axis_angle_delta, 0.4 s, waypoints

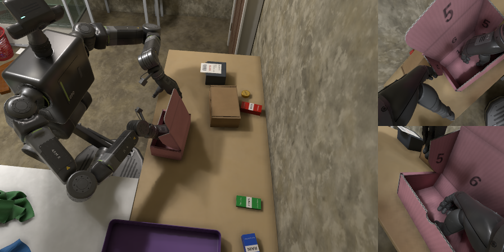R 468 11 20, 6 16 -99, 85 51 14, 26, tips 15 26 124, 21 68 125, 4 68 126, -12 69 122, -27 71 109. L 417 145 126, -17 0 -99, -98 5 17, 96, tips 15 12 123, 21 -106 124, 4 -106 125, -13 -107 122, -29 -104 102. Base. Camera 715 -626 1053, -14 57 -81, 97 25 1

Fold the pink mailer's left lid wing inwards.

right position: -0.1 0.0 -1.4; rotation: 0.32 -0.19 -0.93 0.2; gripper: 3.1; thumb: 0.1 -0.5 0.1; index: 0.0 -0.1 -0.1; middle: 0.0 0.0 0.0; little: 0.0 0.0 0.0
left position: 0.6 -2.8 0.4; rotation: 0.05 -0.58 0.81 6.1; thumb: 0.0 0.0 0.0; index: 0.1 0.0 0.0; middle: 0.0 0.0 0.0; ring: 0.0 0.0 0.0; little: 0.1 0.1 0.0
base: 0.0 0.0 0.0
